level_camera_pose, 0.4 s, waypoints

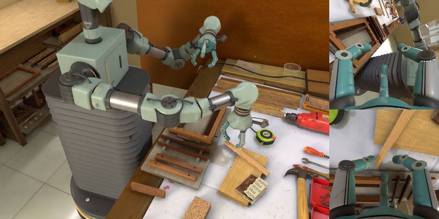R 282 831 782, 0 100 0, -79 0 -62, 43, tips 0 -30 146, 25 15 146, -25 15 146. L 172 675 1135, -28 33 -90, -10 -94 -32, 63, tips 0 40 147, 35 -20 147, -34 -20 147. Base. Camera 911, 0 65 76, 100 1 0
R571708445500600500421500438043t500500500i500500500m500500500 L543669534472533410490406468063t500500500i500500500m500500500 B500500500

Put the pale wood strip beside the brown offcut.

R571721445500600500421500438043i501500500m499500500 L543669534472533410491406468064
